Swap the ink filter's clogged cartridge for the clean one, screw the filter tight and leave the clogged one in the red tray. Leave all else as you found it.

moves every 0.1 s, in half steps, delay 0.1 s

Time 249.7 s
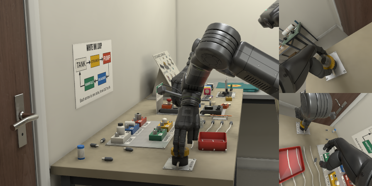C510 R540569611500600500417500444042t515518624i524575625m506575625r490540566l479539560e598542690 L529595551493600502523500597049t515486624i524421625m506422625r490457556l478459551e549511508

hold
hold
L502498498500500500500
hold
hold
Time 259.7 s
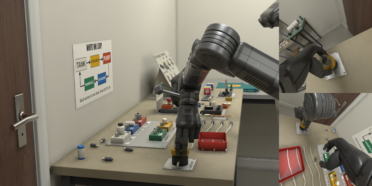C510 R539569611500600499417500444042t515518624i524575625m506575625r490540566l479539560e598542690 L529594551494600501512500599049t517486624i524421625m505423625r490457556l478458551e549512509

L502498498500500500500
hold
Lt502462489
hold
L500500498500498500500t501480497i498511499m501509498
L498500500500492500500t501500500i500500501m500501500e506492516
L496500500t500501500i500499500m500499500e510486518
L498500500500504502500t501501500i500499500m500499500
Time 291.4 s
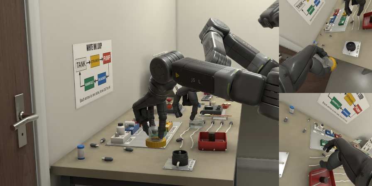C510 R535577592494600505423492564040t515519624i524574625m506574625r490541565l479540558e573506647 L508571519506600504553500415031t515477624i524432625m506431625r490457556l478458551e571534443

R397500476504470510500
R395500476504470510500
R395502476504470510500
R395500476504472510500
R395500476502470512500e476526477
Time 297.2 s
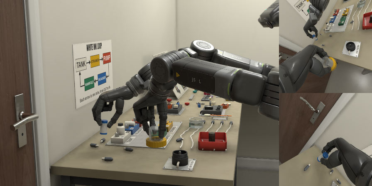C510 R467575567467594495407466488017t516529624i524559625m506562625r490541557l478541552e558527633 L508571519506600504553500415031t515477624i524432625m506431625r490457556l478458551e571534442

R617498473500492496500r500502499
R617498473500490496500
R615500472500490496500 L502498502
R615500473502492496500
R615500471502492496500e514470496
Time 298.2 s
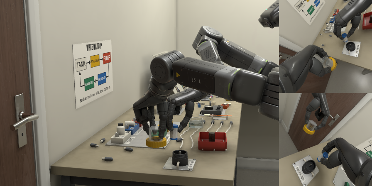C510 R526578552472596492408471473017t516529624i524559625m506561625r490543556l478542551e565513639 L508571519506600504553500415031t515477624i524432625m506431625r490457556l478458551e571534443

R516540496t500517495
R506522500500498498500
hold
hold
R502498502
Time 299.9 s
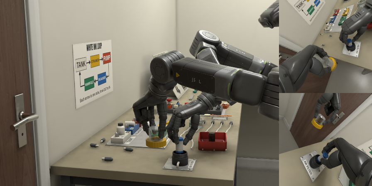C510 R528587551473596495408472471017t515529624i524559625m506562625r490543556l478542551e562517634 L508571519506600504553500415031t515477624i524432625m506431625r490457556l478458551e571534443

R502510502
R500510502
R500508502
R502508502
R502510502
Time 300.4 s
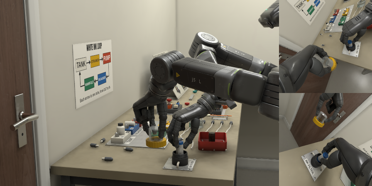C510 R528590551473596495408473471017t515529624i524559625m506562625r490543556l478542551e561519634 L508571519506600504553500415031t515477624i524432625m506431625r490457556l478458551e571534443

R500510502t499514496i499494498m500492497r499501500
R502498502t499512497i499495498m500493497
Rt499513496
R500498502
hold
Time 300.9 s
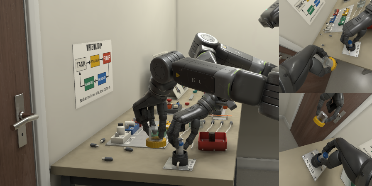C510 R528591551473596495408472471017t515528624i524559625m506561625r490543556l478542551e560520634 L508571519506600504553500415031t515477624i524432625m506431625r490457556l478458551e571534443

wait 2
Rt500511498i499496499m500495498
R500496504t500504499i500499499m500498499
Rt500499500i500501500m500501500
R502494502t500499500i500501500m500501500
R502494502t500499500i500502500m500502500
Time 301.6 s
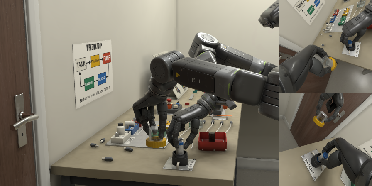C510 R528591551473596495408473471019t515527624i524559625m506562625r490543556l478542551e561520634 L508571519506600504553500415031t515477624i524432625m506431625r490457556l478458551e571534443

R502488500t500498500i500503500m500503500 L504496504500494500500
R502466500t500495500i500507500m500507500r500499501l500499501 L512496514500468500500
R504442504t500490500i500514501m500512500r500500503l500500503 L519496526500440500500
R507436526500498496500t500486500i500518500m500515500r500499504l501498505 L525496537500424502500
R511442546500494494500t500483500i500519500m500517500r501497505l501499503 L527496539500420502500e500456518
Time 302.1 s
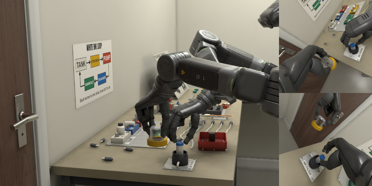C510 R528584551473596495408472472033t515521624i524568625m506570625r490543557l478541552e563516635 L509571521506600505569500428031t515477624i524432625m506431625r490457556l478458551e573532442

R513456566502492492500t500482500i500518500m500517500r500498505l501498504 L527498541500418500500e487446534
R514470580502488490500i500514500m500513500r500499504l501499504 L525496541500414500500e475440549
R516482588502486488500t500494500r500501503l501499503 L525496541500412500500e462436571
R518486598502486486500t500499500r500500502l500500502 L529498543500404500500e456426595
R520484606504486486500 L531498547500398500500e451424621
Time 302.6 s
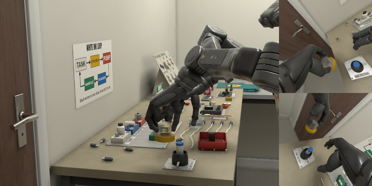C510 R531575565479598495409479465078t515499624i524593626m506592626r490540564l479539558e574513656 L515571530501600507599500485031t515477624i524432625m506431625r490457556l478458551e569519452

R520484610504486486500m500501500 L531496549500394500500e453432639
R520484610506484486500r500500501 L531496549500392500500e459446645
R520486608506484486500 L533498549500394500500e467464643
R520484606506484486500 L533500547500394500500e487462646
R518488592506486488500 L529504543500394498500e495474632
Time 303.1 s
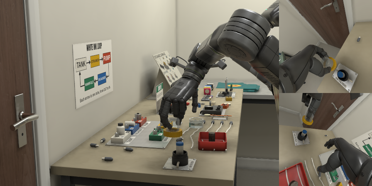C510 R536571596493600497413492452080t515499625i524594625m506594626r490540566l478539560e595519680 L523570543494600504567501574031t515477624i524432625m506431625r490457556l478458551e558503485

R514488572506488490500 L525508539502398500500e494494610
R509492538 L521530528502430500500
L514550516500462498500
R500496496 L508560506500486498500
L504556500
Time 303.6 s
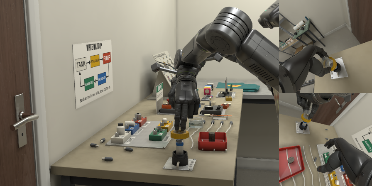C510 R539569611500600500417500445080t515499625i524594625m506594626r490540566l478539560e605526688 L528576552493600499503501600031t515477624i524432625m506431625r490457556l478458551e555503508

L504534500502500500500
hold
hold
hold
hold
hold
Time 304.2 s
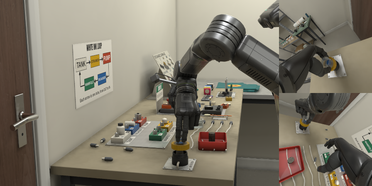C510 R539569611500600500417500445080t515499625i524594625m506594626r490540566l478539560e605526688 L529584552494600500501500600031t515477624i524432625m506431625r490457556l478458551e553506510

hold
R500498494 L500498494
L500498492
hold
R502496496
hold
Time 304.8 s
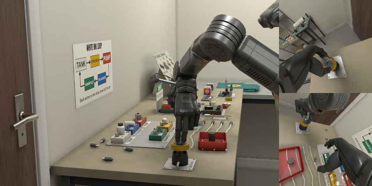C510 R539569611500600500417500445080t515499625i524594625m506594626r490540566l478539560e605526688 L528584551494600500501500600031t515477624i524432625m506431625r490457556l478458551e553506509

hold
R502498498
L502502500
L502506500
L502510500
L502510498
L502510498
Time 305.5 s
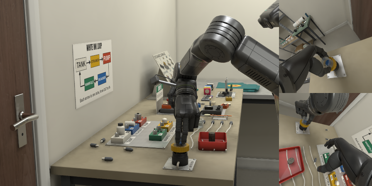C510 R539569611500600500417500445080t515499625i524594625m506594626r490540566l478539560e605526688 L528586552494600500501500600031t515477624i524432625m506431625r490457556l478458551e552507510

L502510496
L502510498
L502508498e500500508
L502508500e502498510
L502508498e502498508
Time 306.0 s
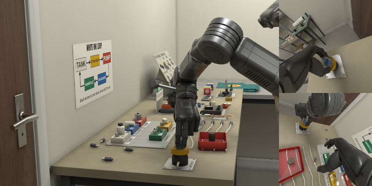C510 R539569610500600500417500445080t515499625i524594625m506594626r490540566l478539560e605525688 L528589551494600499501501600031t515477624i524432625m506431625r490457556l478458551e552508511

hold
L502496498
hold
hold
hold
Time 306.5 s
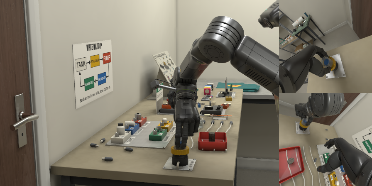C510 R539570611500600500417500445080t515499625i524594625m506594626r490540566l478539560e605525688 L528589551494600500501500600031t515477624i524432625m506431625r490457556l478458551e552507511

hold
hold
Lt501482496i498510498m500508498
Lt500497500i500502500m500502500
Lt500501500i500499500m500499500
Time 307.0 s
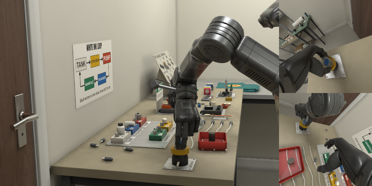C510 R539569611500600500417500445080t515499625i524594625m506594626r490540566l478539560e605525688 L528589551494600500501500600031t515477624i524431625m506430625r490457556l478458551e552507511

Lt500501500i500499500m500499500
Lt500501499i500498499m500498499
Lt500502500i500498500m500498500
Lt500507500i500492500m500493500r500501502l500501502
Lt500511500i499488500m500488500r500501504l500501503
L502498498i499489500r500503505l501502506
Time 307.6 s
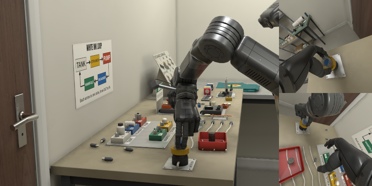C510 R539569611500600500417500445080t515499625i524594625m506594626r490540566l478539560e605525688 L528589552494600500501500600045t515484624i525424626m506424625r490458557l478458552e552507511

Lr500501506l500501503
Li500498500
Lr500499503l500500502
L502504498r500500502
L504520498e500502514
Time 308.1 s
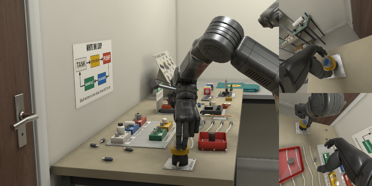C510 R539569611500600500417500445080t515499625i524594625m506594626r490540566l478539560e605525688 L528589552494600500501500600060t515491624i524416626m506416625r490459564l478460557e552507511

L504528498r500501501l500500501e502500520
Ll500500501e502500514
L502504498
Ll501501502
Ll501501501
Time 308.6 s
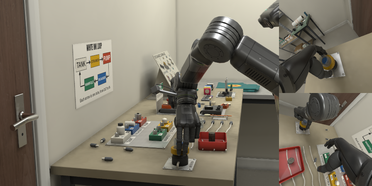C510 R539570611500600500417500445080t515499625i524594625m506594626r490540566l478539560e605525688 L529594552494600500501500600061t515491624i524416626m506416625r490460566l478460558e552507514

Lt500498500i500501500m500502500
L500498498500504500500t500494500i500505500m500505500
L500498498500510500500
L502498498500516500500t500495500i500505500m500505500
L502498500500516500500t500496500i500502500m500502500
L502498500500518500500t501481498i499509499m500508498r500499498l500500498
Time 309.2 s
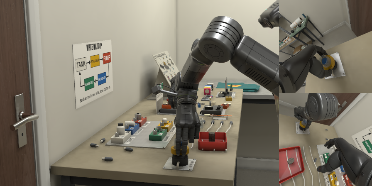C510 R539569611500600500417500445080t515499625i524594625m506594626r490540566l478539560e605525688 L529594551494600500507501600054t515488624i524419626m506419625r490460566l479461559e552507513

L502498500500522500500t502468493i498516498m500515496r500500497
L502498498500550500500t502464490i498519496m499518494l501500497
L500498496500588500500t502463489i498521496m499520494r500500497e491508438
L500498496502612500500i499522496r500500497l501499498e486522406
L500498498502616500500l500500498
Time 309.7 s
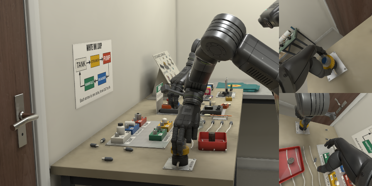C510 R539569611500600500417500445080t515499625i524594625m506594626r490540566l478539560e605525688 L529594551495600502545501590050t515484624i523419625m505420625r491460562l479461556e552506507

L500498498502618502500r500500497l500500498
L500496500500620502500e521510386
L500498500500618500500i498521496r499499497l500499498
L500498502500618500500e531534379
L500498500500608500500
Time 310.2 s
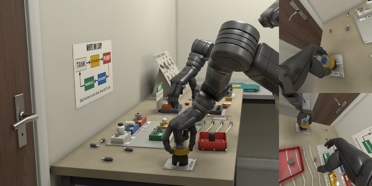C510 R539569610500600500417500445080t515499625i524594625m506594626r490540566l478539560e605525688 L528594551500600506600500507049t513484624i524420625m505420625r490460558l479460553e555511479

L502498502500596502500t505463489r500499499l500499498e530526425
L502498502500590500500
L502498502502578500500
L502498502502572500500r500499499
L502498502500568500500e493550474
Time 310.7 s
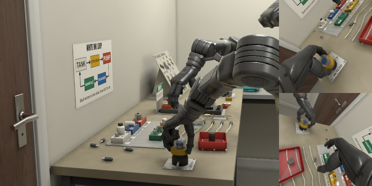C510 R539569610500600500417500445080t515499625i524594625m506594626r490540566l478539560e605525688 L528594551505600504572500431050t513485624i524420625m505420625r490459557l478459551e561518460

L502498504500568500500e478582478
L504498504500574500500e472604481
L504496502502578500500
L504498502500586500500
L504498502500598500500
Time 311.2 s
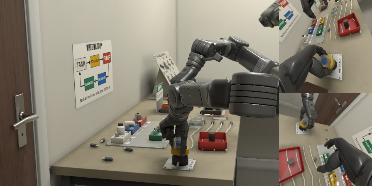C510 R539569610500600500417500445080t515499625i524594625m506594626r490540566l478539560e605525688 L528594551506600501518500402049t514485624i524420625m505421625r490458556l478459551e557536456

L506498502500608500500
L506498502500614498500
L506498502498618500500e448516599
L506498500498622500500
L506498500498620500500t505462489m501518495r500499500e462500607
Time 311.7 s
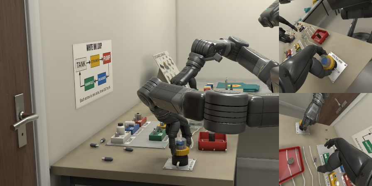C510 R539569610500600500417500445080t515499625i524594625m506594626r490540566l478539560e605525688 L528594551505600496432500427049t514486624i524421625m505421625r490458556l478459551e545546472

L504498500498620500500
L504496498498620500500e482472600
L504498498498620500500e496436592
L504496496498602500500e506420574
L502496496498558500500
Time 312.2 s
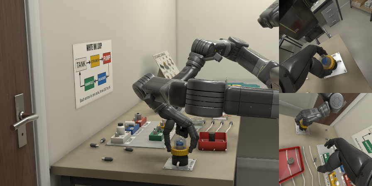C510 R539569611500600500417500445080t515499625i524594625m506594626r490540566l478539560e605525688 L528594552499600494403500523050t516486624i524421625m507422625r490457556l478459551e539540497

hold
hold
hold
L500496496500506502500t502467492i498517497m500515496
L500496496500510502500t500486498i499507499m500506499
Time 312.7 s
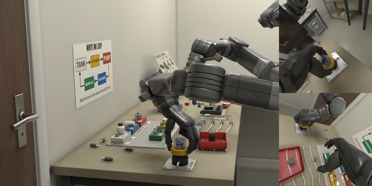C510 R539569610500600500417500445080t515499625i524594625m506594626r490540566l478539560e605525688 L528594552498600494412501547050t516486624i524421625m507422625r490457556l478459551e540534502

L500496496500504500500t500501500i500499500m500499500
L500496496498488500500
L500498498500464500500t501501500i500499500m500499500e500500490
L500498498500440500500t501501500i500498500m500499500
L500498498500412500500t501504500i500496500m500496500e505502450
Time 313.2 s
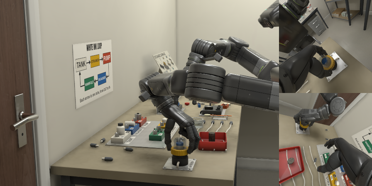C510 R539569611500600500417500445080t515499625i524594625m506594626r490540566l478539560e605525688 L528594552498600494409501541054t515488624i524419625m506419625r490457556l478459551e540535501

L500500498500396500500t500506500i500494500m500494500r500502504l501502502
L500498496502386500500t500503500i500497500m500496500r500501504l500502505e516500412
L502496496502384502500t499500500i500501500m499500500r499500505l500501504
L502496496502384502500m500502500r500501505l500500503e534484403
L502498498502384500500t500498500r500501505l500499503
